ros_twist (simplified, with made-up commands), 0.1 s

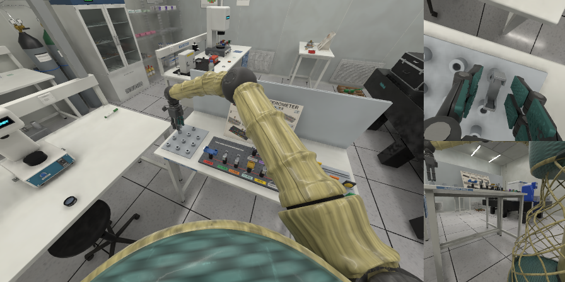R 921 131 941, 0 0 -100, 86 -50 0, 46. Base. Camera 131 -10 1557, 70 -8 -71, -12 -99 0

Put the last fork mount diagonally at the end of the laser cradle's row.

twist: {linear: {x: 0.002, y: 0.000, z: 0.004}, angular: {x: 0.00, y: 0.00, z: 0.00}}
gripper: {position: 0.006}
cmd_vel: {linear: {x: 0.000, y: 0.000}, angular: {z: 0.00}}
